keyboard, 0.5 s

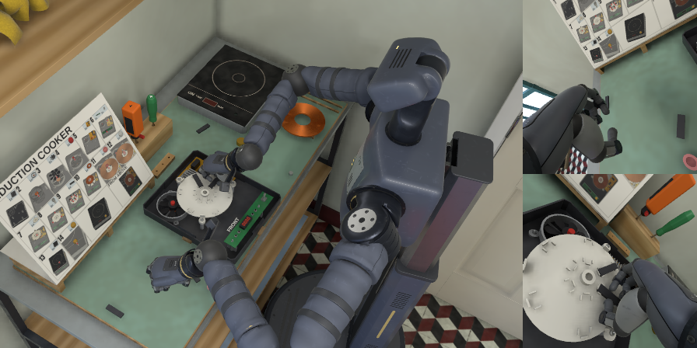R -25 1378 1027, 5 99 9, -88 0 47, 7, tips 18 31 106, 18 62 107, 7 44 65, -10 41 58, -22 41 52. L -119 1291 651, 0 100 0, 98 0 -19, 14, tips 18 -26 107, 17 -67 108, 6 -44 74, -10 -40 66, -21 -39 59. Base. Camera 2253, 7 79 61, 100 -8 0

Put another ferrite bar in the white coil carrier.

R> a5 r25 w25 e2 x1 middle 0 0 6 ring 0 -1 5 little 0 -2 6
